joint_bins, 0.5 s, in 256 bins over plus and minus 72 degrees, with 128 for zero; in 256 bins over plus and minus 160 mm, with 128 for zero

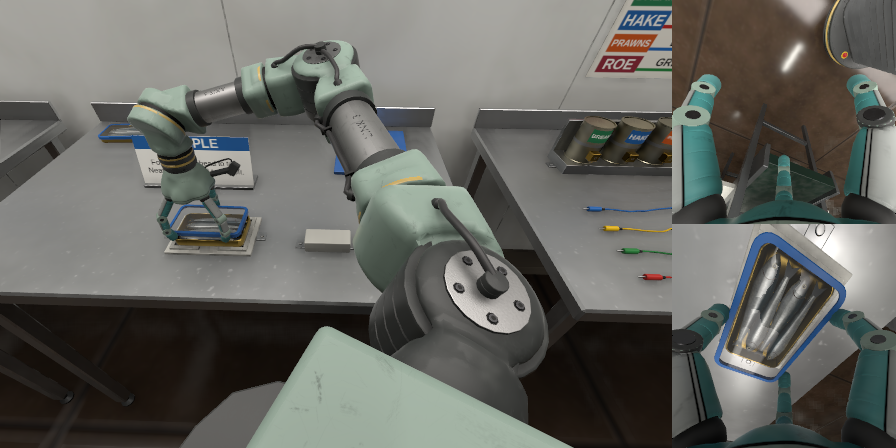R joints 104 51 -115 86 -107 91 69, 537 -364 57, 0 1 -100, -43 90 1, 117, tips 0 -72 146, 54 33 147, -55 32 147. L joints 109 23 68 111 27 120 91, 164 587 233, 0 0 -100, 0 -100 0, 142, tips 0 82 147, 71 -41 147, -71 -41 147. Torso joints 344. Base. Head -62 44. Camera 64 -72 522, 34 -64 -69, -88 -47 0

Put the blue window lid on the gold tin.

127 128 128 128 128 127 128 203 128 129 128 127 128 128 129 129 128 128 128 128 128 128 128 128 255 128 128 128 128 128 128 128 128 128 128 128 128 128 128 128
